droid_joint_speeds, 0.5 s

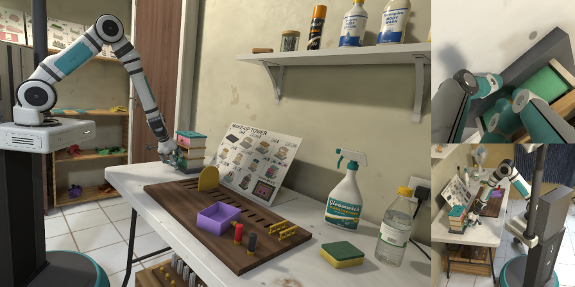R joints -32 35 120 112 12 -114, 512 335 780, 31 41 -86, 72 49 49, 18, tips 0 -14 147, -20 7 93, 11 14 147, -11 15 146, -47 -15 147. Torso joints 611. Base. Camera 730 -898 1153, -1 98 -20, 99 3 10

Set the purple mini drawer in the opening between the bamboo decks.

[0.01, -0.14, 0.19, 0.14, 0.01, -0.15, 0.89, 0.000, 0.000, 0.000, 0.000, 0.000, 0.000, 0.000, 0.000, 0.000, 0.000, 0.000, 0.000, 0.000, 0.000, 0.000, 0.000, 0.000, 0.000, 0.000]
